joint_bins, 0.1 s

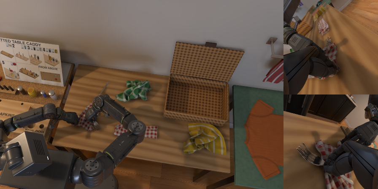R joints 64 34 -85 90 104 -68 -77, 427 -57 18, 0 0 -100, -56 83 0, 6, tips 13 28 105, 17 47 106, 4 47 106, -11 49 102, -23 50 92. L joints 36 42 -60 119 62 -63 -17, 381 46 31, 0 0 -100, -18 98 0, 0, tips 12 -36 105, 18 -44 106, 3 -43 106, -10 -38 102, -23 -40 92. Torso joints 694. Base. Camera -51 -435 1420, 45 6 -89, 15 -99 1

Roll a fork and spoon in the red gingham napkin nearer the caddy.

128 128 128 128 128 128 128 0 128 127 127 128 130 128 128 130 128 128 125 128 128 126 128 128 128 128 128 128 128 128 0 128 128 128 128 128 128 128 128 128 128 128 128 128 128 128 128 128 128 128
